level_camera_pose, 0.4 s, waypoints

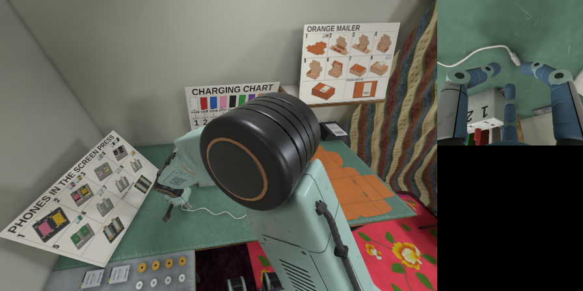R -156 632 307, -6 97 24, -69 -21 69, 33, tips 0 -24 147, 21 12 147, -22 12 147. Base. Camera 695, 0 71 71, 100 0 0
R461658327494597524431479569033t500500500i500500500m500500500 B500500500

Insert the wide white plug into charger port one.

R460661327494597524431479569034
